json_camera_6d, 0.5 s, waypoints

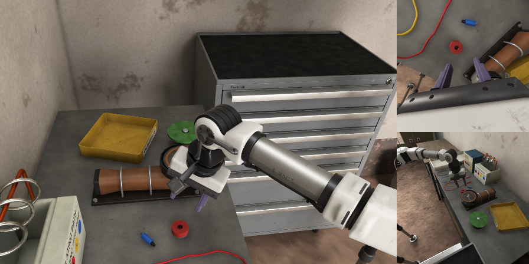R -25 145 716, -26 69 68, -89 -45 11, 50. Base. Camera 625, 4 -81 -58
{"arm": {"position": [-0.025, 0.145, 0.716], "rotation": [-0.379, 0.575, -0.725, -0.888, -0.448, 0.109], "gripper": 0.050}, "base": [0.000, 0.000, 0.000]}

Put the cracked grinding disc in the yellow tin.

{"arm": {"position": [0.008, 0.096, 0.719], "rotation": [-0.522, 0.547, -0.654, -0.590, -0.786, -0.185], "gripper": 0.037}, "base": [0.000, 0.000, 0.000]}
